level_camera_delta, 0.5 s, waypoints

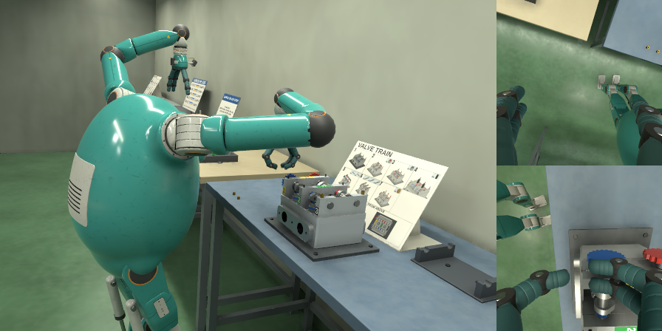R 132 346 1371, 1 100 -1, 90 0 43, 20, tips 0 -19 129, 12 18 130, -12 18 130. L -288 145 1840, 0 100 0, 61 0 -79, 126, tips 0 75 145, 12 -74 147, -12 -74 147. Base. Camera 1400, 2 24 97, 100 -7 0

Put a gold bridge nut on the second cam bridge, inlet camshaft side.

R462526570500411501499t500500500i500500500m500500500 L500500500 B500500500
